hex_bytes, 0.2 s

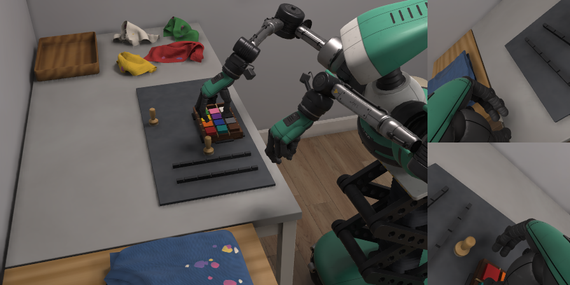R -27 808 1326, 1 100 0, -98 1 -21, 39, tips 15 21 124, 23 74 126, 6 75 125, -10 40 66, -22 40 59. L 149 778 1065, 2 100 0, 97 -2 23, 15, tips 15 -32 125, 24 -62 126, 6 -62 125, -10 -40 66, -21 -39 59. Base. Camera 1721, -2 56 83, 100 4 0

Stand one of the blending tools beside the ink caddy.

8618487FA8008008009177FF7C680280082280180082B801800800800800800800800800800800800800D69800800800800800800800800800800800800800800800800800800
